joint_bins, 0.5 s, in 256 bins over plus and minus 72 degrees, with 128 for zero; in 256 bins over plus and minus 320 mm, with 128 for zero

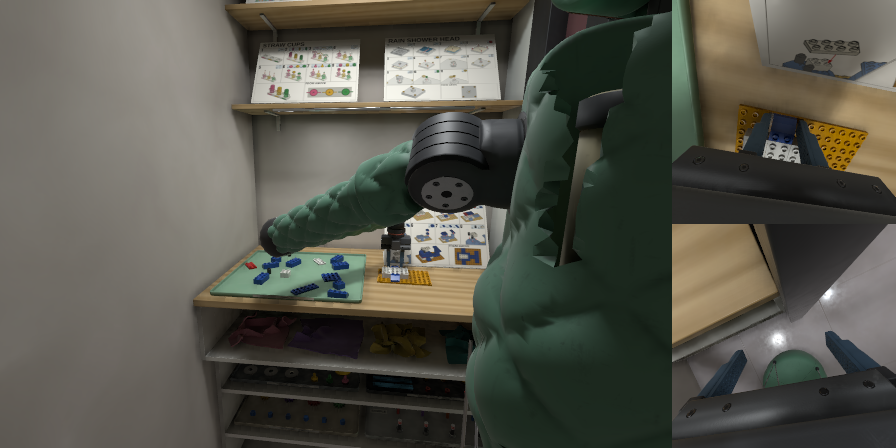R joints 60 39 -99 144 -146 98 -76, 423 -61 25, 34 0 -94, 0 -100 0, 110. L joints 42 57 -50 102 66 -92 46, 734 421 25, 0 0 -100, 18 -98 0, 36. Torso joints 758. Base. Camera -505 241 472, 92 31 -22, 32 -95 0

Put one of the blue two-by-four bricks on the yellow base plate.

128 128 128 128 128 128 128 255 130 129 130 130 130 125 128 112 128 128 128 128
